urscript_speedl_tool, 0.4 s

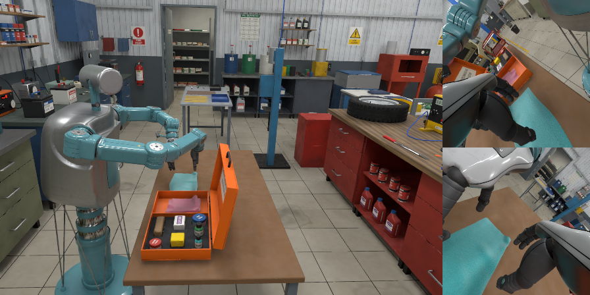R -122 663 1546, 0 100 1, -6 -1 100, 70, tips 15 4 124, 21 89 126, 4 90 125. L -242 662 1538, 13 99 -1, -6 2 100, 70, tips 15 -5 124, 21 -89 125, 4 -90 126. Base. Camera 1580, 1 34 94, 100 -3 0

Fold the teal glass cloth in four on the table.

speedl(in_tool([0.018, 0.000, 0.025, 0.00, 0.00, 0.00]), a=5) # right
rq_move(69) # right
set_thumb([0.000, 0.000, 0.000]) # right
set_index([0.000, 0.000, 0.000]) # right
set_middle([0.000, 0.000, 0.000]) # right
speedl(in_tool([0.024, 0.002, 0.110, 0.00, 0.00, 0.00]), a=5) # left
rq_move(70) # left
set_thumb([0.000, 0.000, 0.000]) # left
set_index([0.000, 0.000, 0.000]) # left
set_middle([0.000, 0.000, 0.000]) # left
set_base([0.000, 0.000, 0.000])
